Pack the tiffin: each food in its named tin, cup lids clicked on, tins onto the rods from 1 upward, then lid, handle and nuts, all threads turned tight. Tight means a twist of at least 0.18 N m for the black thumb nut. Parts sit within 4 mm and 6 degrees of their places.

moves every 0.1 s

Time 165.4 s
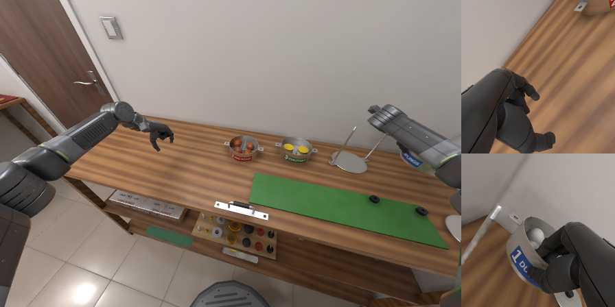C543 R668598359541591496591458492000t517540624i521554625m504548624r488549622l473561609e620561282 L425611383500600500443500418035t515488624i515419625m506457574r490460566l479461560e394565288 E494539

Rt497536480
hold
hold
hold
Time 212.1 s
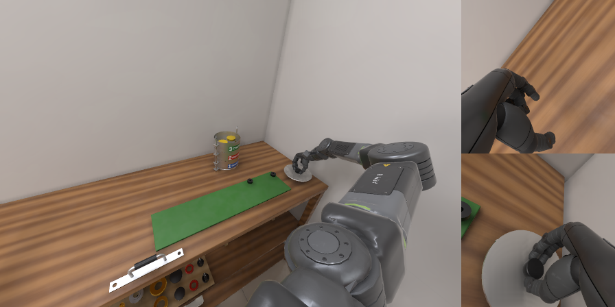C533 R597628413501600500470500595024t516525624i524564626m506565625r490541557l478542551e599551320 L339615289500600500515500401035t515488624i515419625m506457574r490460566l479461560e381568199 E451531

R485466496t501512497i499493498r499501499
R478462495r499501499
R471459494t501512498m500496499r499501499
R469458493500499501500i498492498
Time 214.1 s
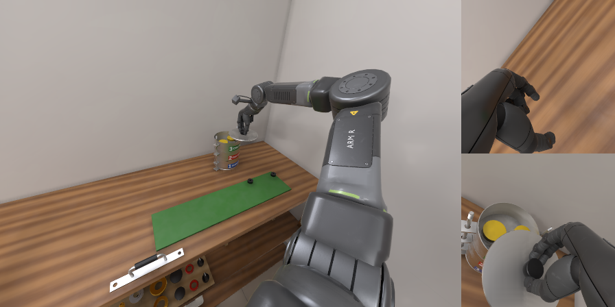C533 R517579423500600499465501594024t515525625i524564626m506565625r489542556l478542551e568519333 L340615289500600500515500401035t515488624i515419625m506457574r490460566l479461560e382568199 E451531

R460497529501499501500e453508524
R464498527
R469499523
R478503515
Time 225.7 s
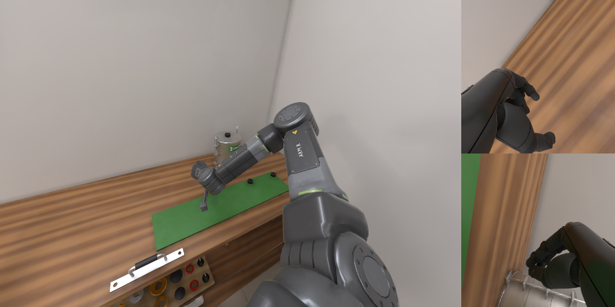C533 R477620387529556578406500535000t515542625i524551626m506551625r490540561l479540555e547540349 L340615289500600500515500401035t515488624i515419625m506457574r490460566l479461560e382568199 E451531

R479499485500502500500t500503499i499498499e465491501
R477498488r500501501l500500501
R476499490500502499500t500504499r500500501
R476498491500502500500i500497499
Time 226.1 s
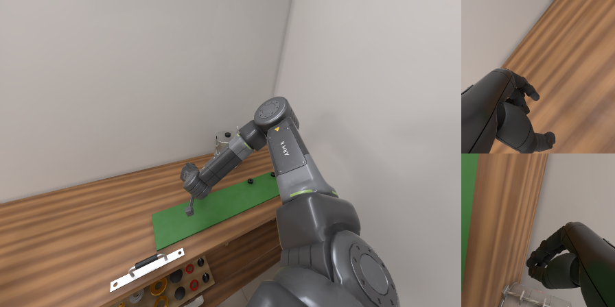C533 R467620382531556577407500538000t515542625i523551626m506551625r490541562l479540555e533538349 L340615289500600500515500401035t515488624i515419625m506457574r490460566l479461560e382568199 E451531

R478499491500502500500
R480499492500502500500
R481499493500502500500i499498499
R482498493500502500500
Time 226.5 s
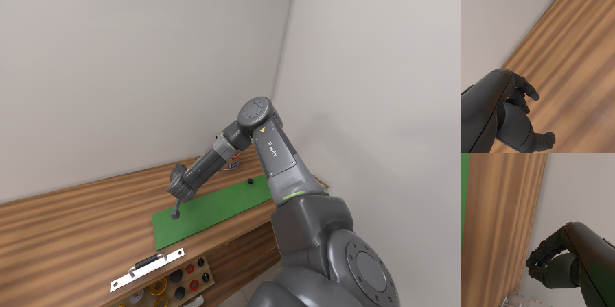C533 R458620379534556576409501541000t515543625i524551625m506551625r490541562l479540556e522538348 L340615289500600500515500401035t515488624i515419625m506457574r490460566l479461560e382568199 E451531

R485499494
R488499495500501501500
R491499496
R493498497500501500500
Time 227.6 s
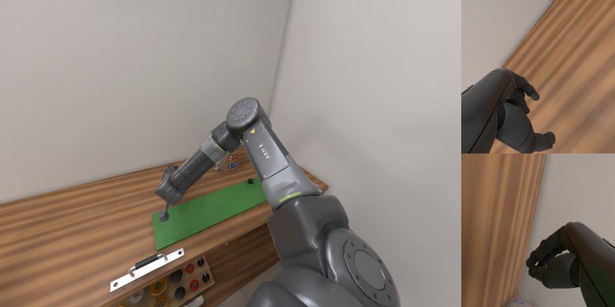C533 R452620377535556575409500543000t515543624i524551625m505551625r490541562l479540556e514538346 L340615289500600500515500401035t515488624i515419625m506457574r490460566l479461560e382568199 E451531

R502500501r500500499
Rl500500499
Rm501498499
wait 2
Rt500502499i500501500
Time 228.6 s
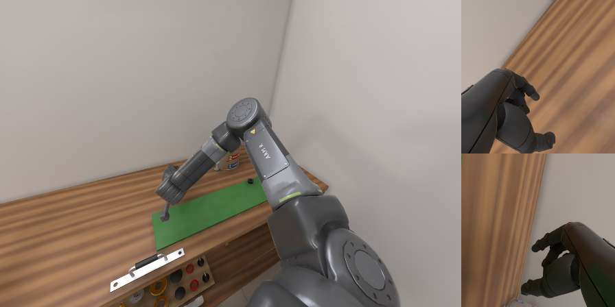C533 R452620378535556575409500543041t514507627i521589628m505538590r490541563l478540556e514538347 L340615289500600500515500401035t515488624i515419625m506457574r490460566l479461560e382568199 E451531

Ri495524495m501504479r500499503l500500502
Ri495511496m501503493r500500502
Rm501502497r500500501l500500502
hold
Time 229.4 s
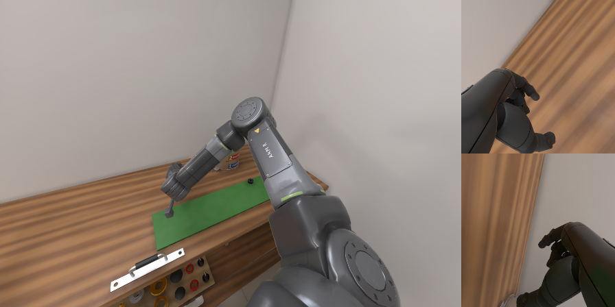C533 R457619382536555575410500543051t516502625i515592626m506543574r491540566l479539560e518538347 L340615289500600500515500401035t515488624i515419625m506457574r490460566l479461560e382568199 E451531

R531493534502504499500t500511500i500490500
R536492540503505499500t500512500i500488500
R538491542503506499500t500512500i500488500
R536491540503506499500t500510500i500489500
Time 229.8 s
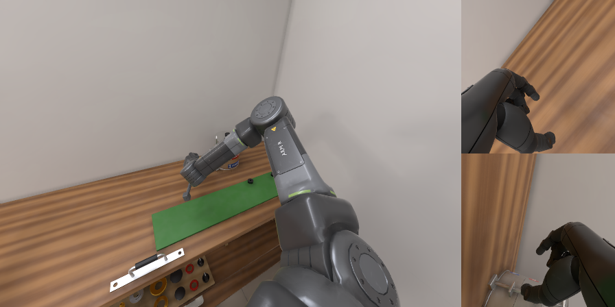C533 R472616400543552574414500551030t515516625i515578625m506543574r491540566l479539560e530537349 L340615289500600500515500401035t515488624i515419625m506457574r490460566l479461560e382568199 E451531

R534492537502505499500t500509500i500489500
R528493529502504499500t500508500i500495500
R520494520t500502500i500495500
R510496511
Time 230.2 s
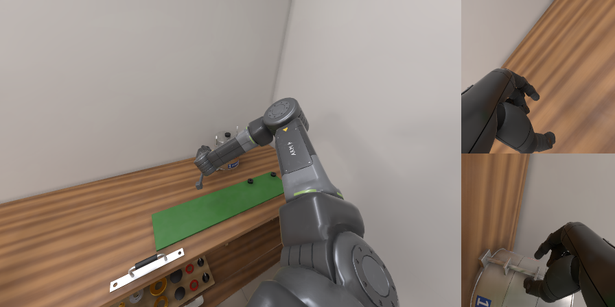C533 R482614411547550573416500555019t515523625i515570626m506543574r491540566l479539560e539538349 L340615289500600500515500401035t515488624i515419625m506457574r490460566l479461560e382568199 E451531

R504497503t500510497i501487497m500500498r500500498l500500498
Rt500501500i500498500m500501500r499500500l500500499
Rt499500500i499502500m500500501
Rt500497501r500500501l500500501
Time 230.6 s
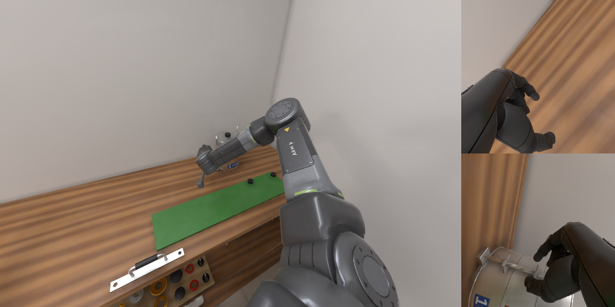C533 R483613412547550573416500554015t515525624i515567625m506544574r490540566l479539559e540538349 L340615289500600500515500401035t515488624i515419625m506457574r490460566l479461560e382568199 E451531

R500499499
R502500502i500501500
R508504508500501500500
R513508514
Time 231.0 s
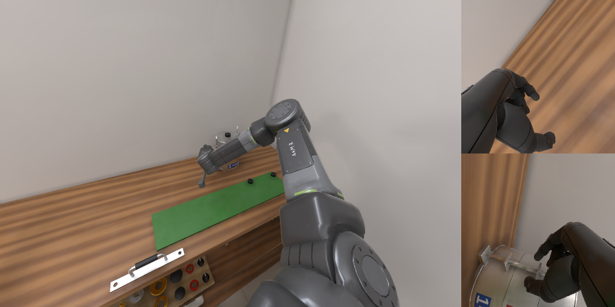C533 R485615414548550572417500555016t515525624i515568625m506543575r490540566l479539560e541539349 L340615289500600500515500401035t515488624i515419625m506457574r490460566l479461560e382568199 E451531

R513509516
R510507513e497503501
R505503506
R501499500500500500500
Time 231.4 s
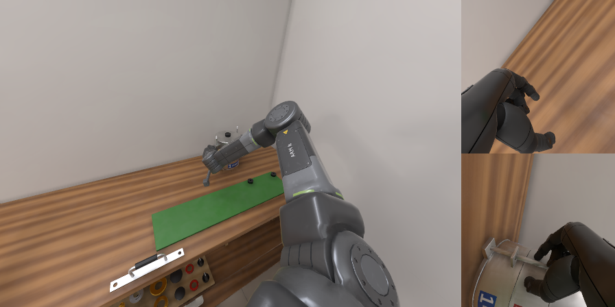C533 R488618419548550572417500555016t515525624i515568625m506543574r490540566l479539560e541540349 L340615289500600500515500401035t515488624i515419625m506457574r490460566l479461560e382568199 E451531

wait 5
R500498499
hold
Rm500501500
hold
Rt500502500
R501499499t500505500i500496500
Rm500499500
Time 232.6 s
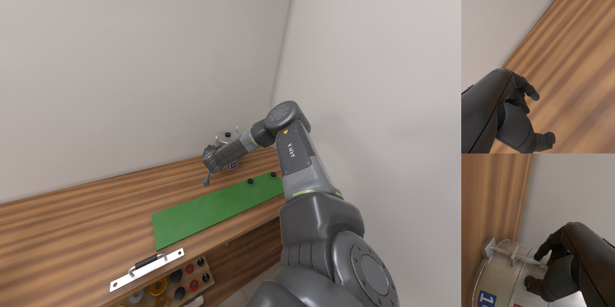C533 R488618419548550572417500555014t515527624i515567625m506544574r490540566l479539560e541540349 L340615289500600500515500401035t515488624i515419625m506457574r490460566l479461560e382568199 E451531

R501499500t500505500i500496500
Rt500504500i500496500
R501499499t500504500i500496500
Rt500504500i500496500
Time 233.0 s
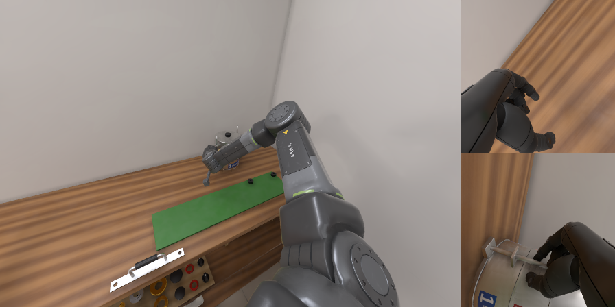C533 R488618419548550572417500555005t515533624i516562625m506543574r490540566l479539560e541540349 L340615289500600500515500401035t515488624i515419625m506457574r490460566l479461560e382568199 E451531

R501499499500499500500t499504500i500496500
Rt499504500i500495500
Rt500504500i500501500
Rt500504500i500501500
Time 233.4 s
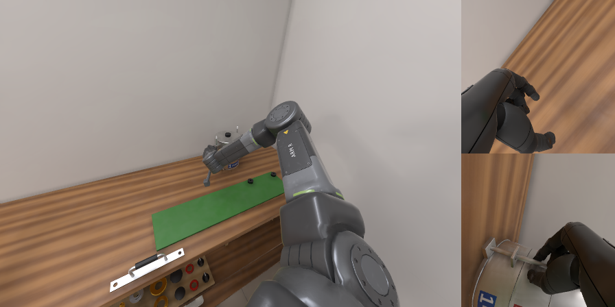C533 R488618419547550573416500555000t515537624i515560626m506543574r490540566l479539560e541540349 L340615289500600500515500401035t515488624i515419625m506457574r490460566l479461560e382568199 E451531

Rt500504500
Rt500505500
Rt501505498i501492498
Rt502513494i503482494m500500498r500500497l500500498
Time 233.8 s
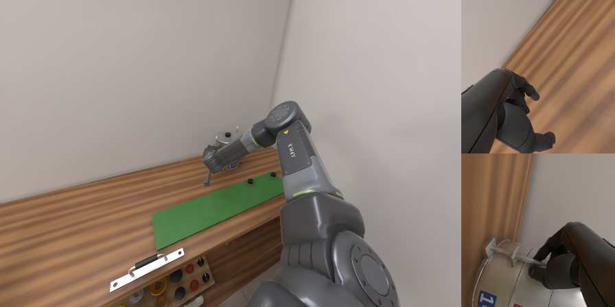C533 R488618419547550573416500555000t515543624i516560626m506543574r490540566l479539560e541540349 L340615289500600500515500401035t515488624i515419625m506457574r490460566l479461560e382568199 E451531

Rt503522489i505474488m500500497
R500499499t503524487i506471485m500500497r500500497l501500497
R499498499i505473486m500500497r500500497
R498498500i505474487m500500497r500500497l501501498
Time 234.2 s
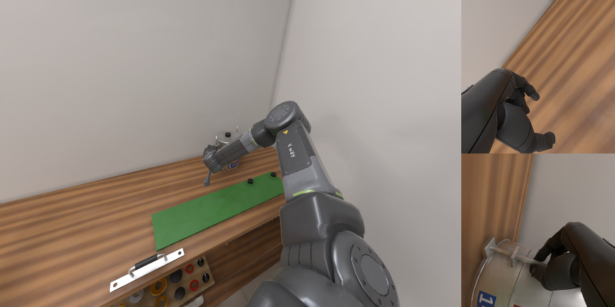C533 R488618419548550573416500555000t516546622i516556624m506544570r490540562l479539556e541540349 L340615289500600500515500401035t515488624i515419625m506457574r490460566l479461560e382568199 E451531

R496499500m500500497r500500497l500500498
Rm500500497r500500497l500500498
R497499500
Rm500500497r500501498l500501498
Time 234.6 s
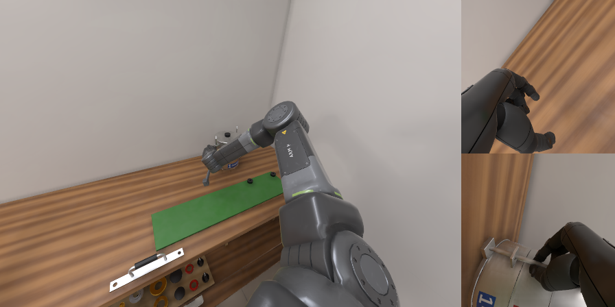C533 R487618420548550572417500555000t516545622i517555624m506544566r491540559l479540554e539540350 L340615289500600500515500401035t515488624i515419625m506457574r490460566l479461560e382568200 E451531

hold
hold
R498499497i505476488m500501498r499501498l500501498
R497498494500498501500
R496498490499496501500
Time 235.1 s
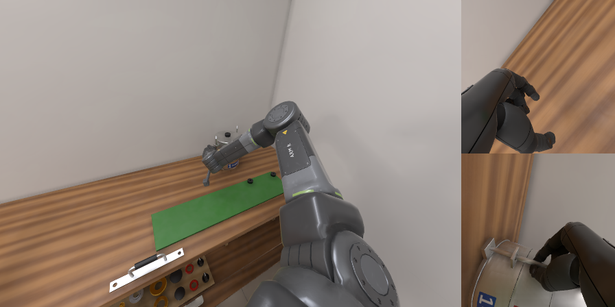C533 R488618419547550573416500554000t515545622i516555624m506545563r490541556l478541551e540540349 L340615289500600500515500401035t515488624i515419625m506457574r490460566l479461560e382568199 E451531

R495498485499495500500i505475487r500502499
R495498481500495500500
R495498479500495500500
R496498480500495500500
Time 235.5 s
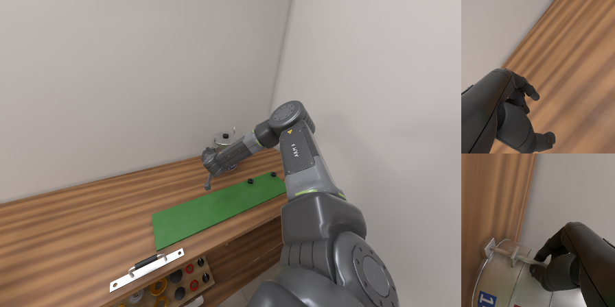C533 R486618413542550576413500549000t516546622i516555624m506545563r490543556l478541551e544539349 L340615289500600500515500401035t515488624i515419625m506457574r490460566l479461560e382568199 E451531

R496498480500494500500
R495498478500494500500
R495498476500494500500
R495498474500494501500
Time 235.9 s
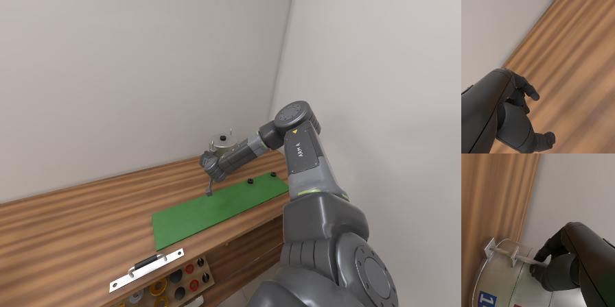C533 R485618405536550579409500542000t516546622i516555624m506545563r490543556l478541551e547539348 L340615289500600500515500401035t515488624i515419625m506457574r490460566l479461560e382568199 E451531

R495498473500495501500
R494498473500496501500
R493498473500496500500
R491498474500496500500
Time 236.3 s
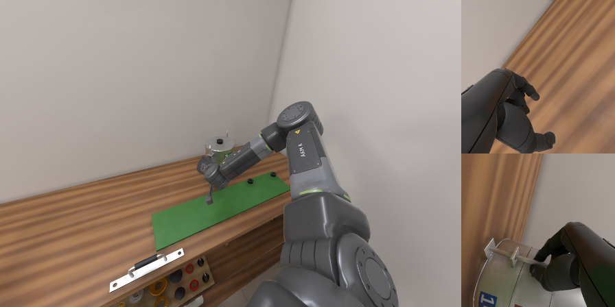C533 R482618396531550581407499536000t516546622i516555624m506545563r490543556l478541551e549539348 L340615289500600500515500401035t515488624i515419625m506457574r490460566l479461560e382568199 E451531

R488498475500496501500
R484498477
R481498480499499501500
R478498483499500501500
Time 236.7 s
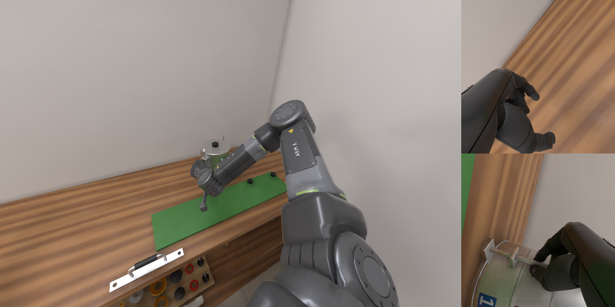C533 R476618388529551581406498535000t515545622i516555624m506545563r490543556l478541551e544539349 L340615289500600500515500401035t515488624i515419625m506457574r490460566l479461560e382568199 E451531

R476498485
R475498487500500502500
R474498489
R476498490499500501500
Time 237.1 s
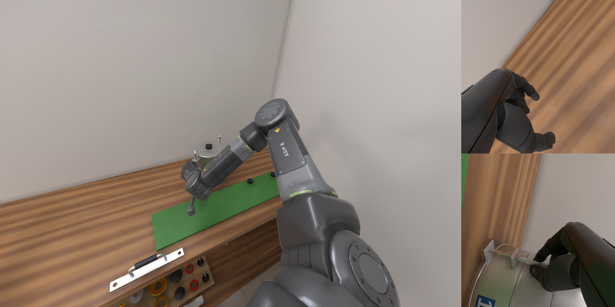C533 R467618385529551581407496536000t516545622i516556625m506545563r490543556l478541551e533539349 L340615289500600500515500401035t515488624i515419625m506457574r490460566l479461560e382568199 E451531

R477498490499501501500
R478498491
R479498491500500502500
R481498492499501502500
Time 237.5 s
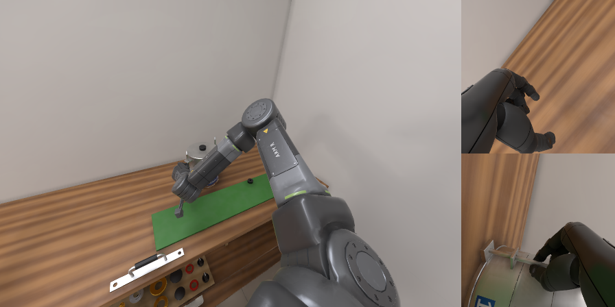C533 R460618382531552580408495539000t516545622i516556625m506545563r490543556l478541551e524539349 L340615289500600500515500401035t515488624i515419625m506457574r490460566l479461560e382568199 E451531

R482498492
R483498493500500501500
R485499493
R488498494500499501500
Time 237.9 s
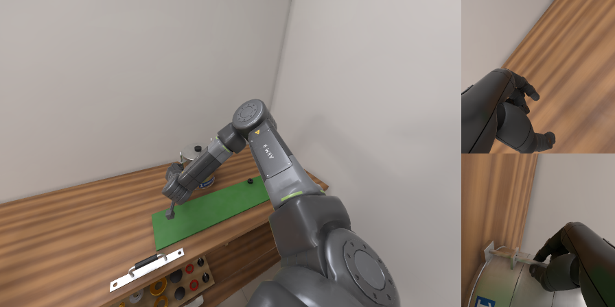C533 R454618381533552579409495541000t516545622i516556625m506545563r490543556l478541551e518540348 L340615289500600500515500401035t515488624i515419625m506457574r490460566l479461560e382568199 E451531

R491498495
R494498496500499501500
hold
hold
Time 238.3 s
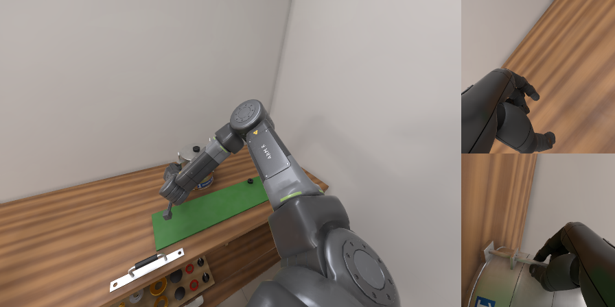C533 R453618380533552579409494541000t516545622i516556625m506545563r490543556l478541551e516540347 L340615289500600500515500401035t515488624i515419625m506457574r490460566l479461560e382568199 E451531

hold
R500499499500500500500
hold
hold
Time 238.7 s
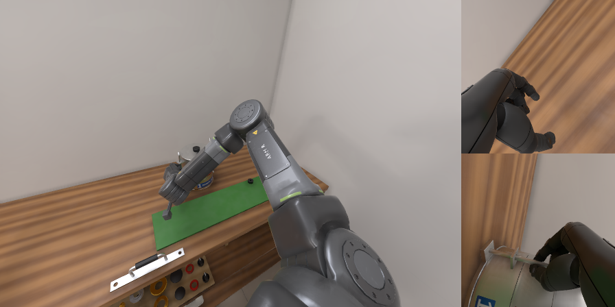C533 R453618380533552578409495542000t516546622i516556625m506545563r490543556l478541551e516540348 L340615289500600500515500401035t515488624i515419625m506457574r490460566l479461560e382568199 E451531

hold
R501499499500500500500
hold
Rt503522489i506473486
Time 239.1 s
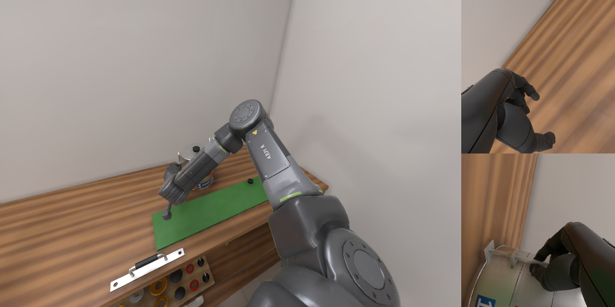C533 R453618380534552578410495542000t516546622i516556625m506545563r490543556l478541551e516540347 L340615289500600500515500401035t515488624i515419625m506457574r490460566l479461560e382568199 E451531

Rt503521489i506474486
Rt502520489i505475487
Rt501509495i502488495
Rt500498500i500502501
Rt500497500i500503501
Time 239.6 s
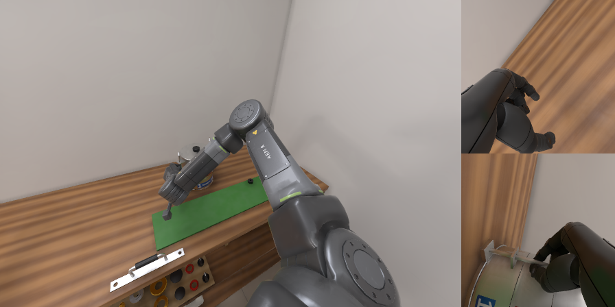C533 R453618380534552579409495542000t516545621i516557625m506545563r490543556l478541551e516540347 L340615289500600500515500401035t515488624i515419625m506457574r490460566l479461560e382568199 E451531

Rt500497500i500503500
Rt500497500i500502500
Rt500497500i499503500
Rt499486502i499509500m500501503r500499502l501498503
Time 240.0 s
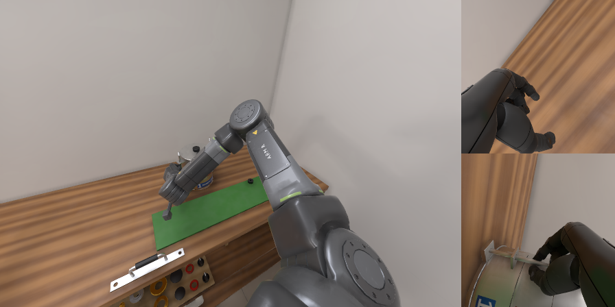C533 R453618380533552578409495542000t516542621i516561626m506545563r490543556l478541551e516540347 L340615289500600500515500401035t515488624i515419625m506457574r490460566l479461560e382568199 E451531

Rt499481502i499510500m500499506r500498506l500498506
Rt499481502m500497506r500498504l500499505
Rt498484502m500499506r500497504l500500502
R502499501t498488501m500501504r500498503l501500502
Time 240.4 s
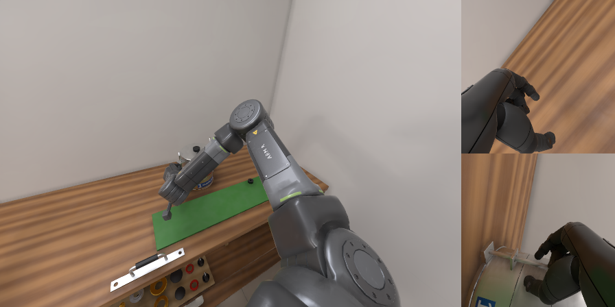C533 R453618380533552578409495542018t517524623i515571626m506543570r490540561l478540556e517540348 L340615289500600500515500401035t515488624i515419625m506457574r490460566l479461560e382568199 E451531

Rt497492501m500501503r500499503
Rt497495501m500500502l500500502
Rt498500501r500500502l500500502
Rt499503500m500500502
Rt499504500m499500503r500501501
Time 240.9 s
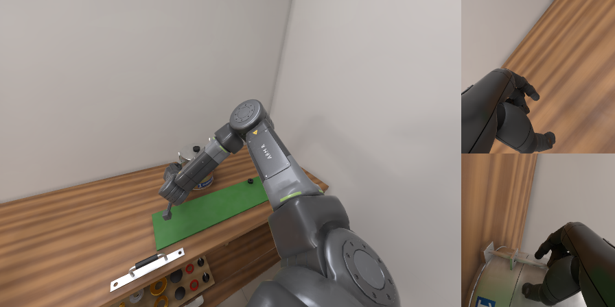C533 R453618380533552578409495542025t514517625i515571626m506544573r490539565l479539559e516540348 L340615289500600500515500401035t515488624i515419625m506457574r490460566l479461560e382568199 E451531

Rt499506500r500501501
Rt500506500m499500503
R499497496500499501500t500506499
R495492489499498501500t500506499m500500502
R493489486497497502500m501500500
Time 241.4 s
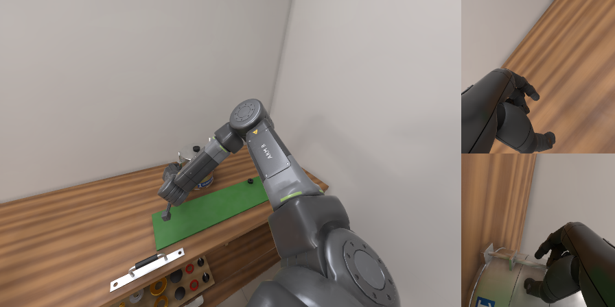C533 R452617378532553579409494541019t514524624i515571626m506543576r490540566l479539559e516539347 L340615289500600500515500401035t515488624i515419625m506457574r490460566l479461560e382568199 E451531

R494489486494496503500t501501500
R497490488492495504500m500500499
R498490489492495504500
R499493492494497503500
